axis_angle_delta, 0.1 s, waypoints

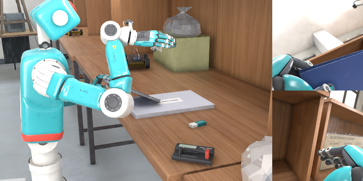R 379 -221 302, 79 23 -57, 52 -75 41, 63, tips 10 -8 81, 14 69 82, 3 70 83, -8 70 80, -19 69 68. L 288 139 106, 77 -64 -1, -2 0 -100, 6, tips 13 -22 81, 13 -40 83, 0 -36 82, -8 -34 79, -18 -37 71. Camera 9 -1139 456, 28 92 -29, 95 -30 -3

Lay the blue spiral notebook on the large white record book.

right position: 0.0 0.0 0.0; rotation: 0.04 -0.22 -0.98 0.5; thumb: 0.0 0.0 0.0; ring: 0.0 0.0 0.0
left position: 0.0 -1.1 -5.7; rotation: 0.02 -0.14 -0.99 3.4; gripper: 0.0; thumb: -0.4 -3.1 -1.9; index: 0.0 2.3 -1.3; middle: 0.3 1.0 -0.6; ring: 0.1 0.4 -0.2; little: 0.0 0.0 0.0
